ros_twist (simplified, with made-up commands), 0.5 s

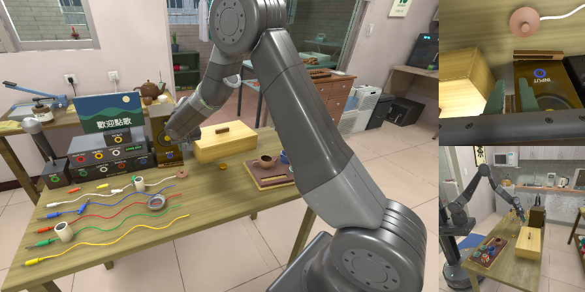R 714 -9 106, 44 -16 -88, 32 95 -1, 22. Base. Camera 71 342 574, 65 -54 -54, -63 -77 1

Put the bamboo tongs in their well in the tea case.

twist: {linear: {x: 0.032, y: 0.045, z: -0.095}, angular: {x: 0.00, y: -0.06, z: -0.18}}
gripper: {position: 0.022}
cmd_vel: {linear: {x: 0.000, y: 0.000}, angular: {z: 0.000}}
